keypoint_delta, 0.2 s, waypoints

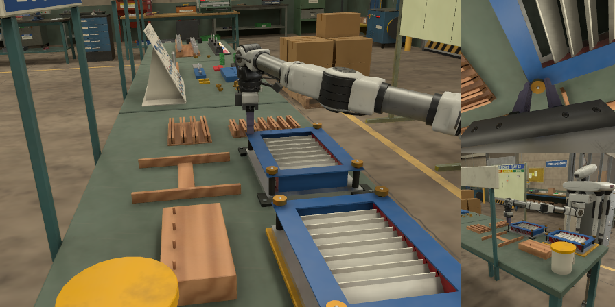R 47 406 1275, -1 100 0, -2 0 -100, 26. Base. Camera 488, -1 36 93, 100 3 0

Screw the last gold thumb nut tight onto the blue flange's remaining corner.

R500500500502500473498500526 B500500500
